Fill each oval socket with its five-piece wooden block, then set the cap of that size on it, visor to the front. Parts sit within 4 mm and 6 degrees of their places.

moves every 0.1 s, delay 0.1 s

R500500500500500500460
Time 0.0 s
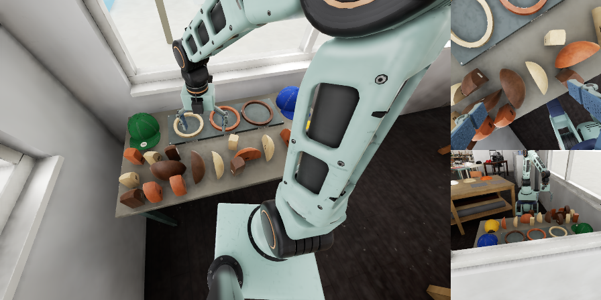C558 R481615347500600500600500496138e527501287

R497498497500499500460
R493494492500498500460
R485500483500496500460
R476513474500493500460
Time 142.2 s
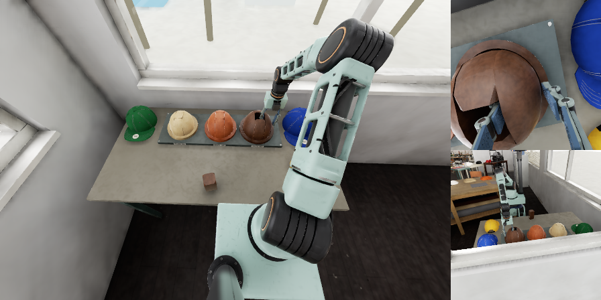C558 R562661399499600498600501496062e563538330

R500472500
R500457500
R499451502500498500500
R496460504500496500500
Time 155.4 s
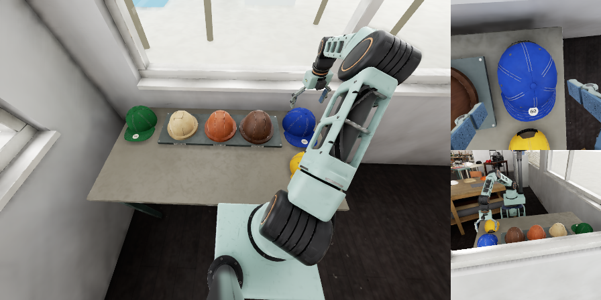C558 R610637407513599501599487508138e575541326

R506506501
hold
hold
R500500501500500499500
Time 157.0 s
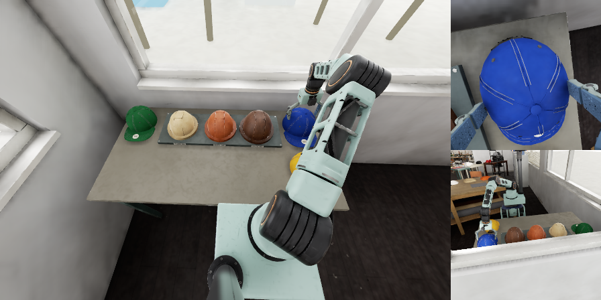C558 R613660407515599500599485502138e578554332

R500500500500500500472
hold
hold
hold
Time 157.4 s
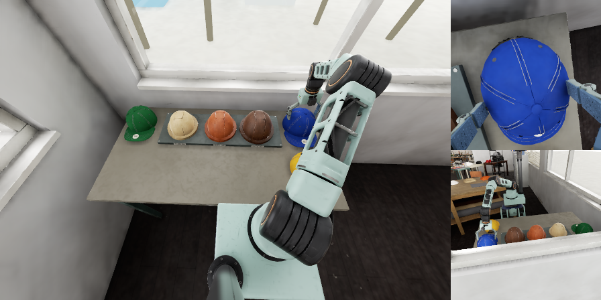C558 R613660407515599500599485502135e578554332

hold
hold
R501499500
R501491500
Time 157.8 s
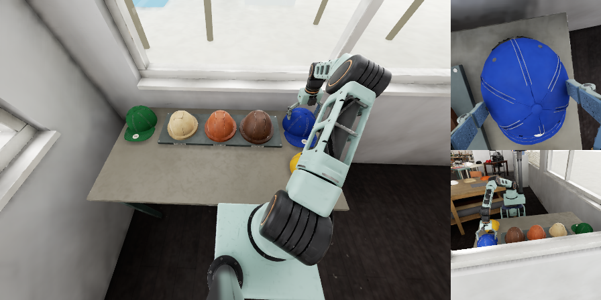C558 R613660407515599500599485502134e578554331

R499480500
R494465499
R488456498
R475453496
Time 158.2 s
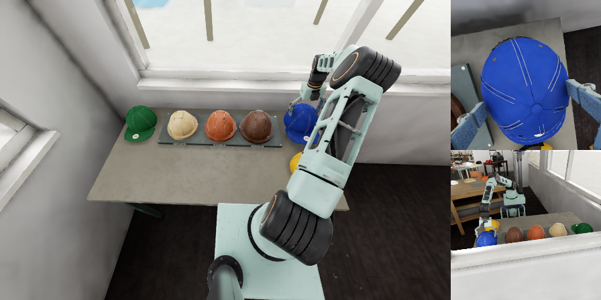C558 R612649407515599500599485502134e577549330

R462454494500501500500
R454456492500502500500
R451459492
R447465492499501501500
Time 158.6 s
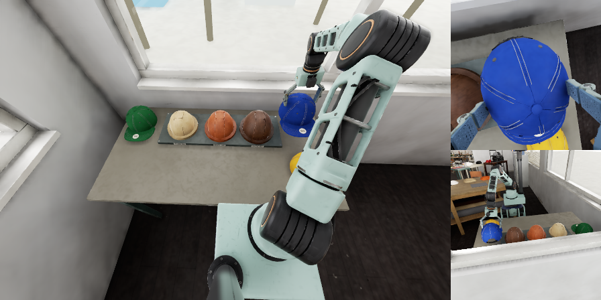C558 R595630404516599501599484500134e569533324

R443473491499502501500
R439484490
R437492490499502500500e477486493
R439496490
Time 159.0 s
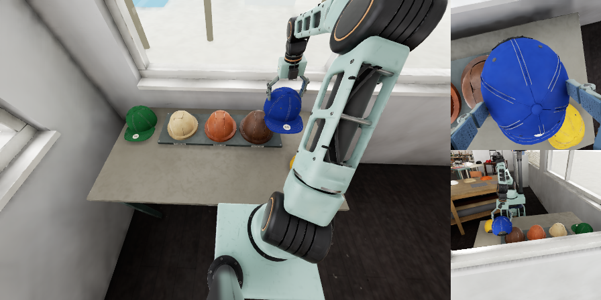C558 R570620400516599500599484498134e557522318

R444499491499501501500
R459508493500501501500
R475517496
R488524498
